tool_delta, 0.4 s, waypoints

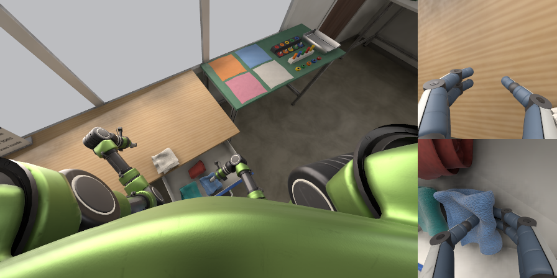R 44 955 133, -29 94 -16, 82 33 47, 20, tips 0 -22 145, 12 14 147, -12 16 147. L -494 766 292, -39 91 17, 92 36 17, 49, tips 0 34 145, 12 -32 147, -12 -32 147. Base. Head -5 66. Camera 1663, 0 91 41, 100 0 0

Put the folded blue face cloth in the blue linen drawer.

R500508496489500500531t500488501i500521500m500517500 L500500500500500500499t500500500i500500500m500500500 B500500500 E500500
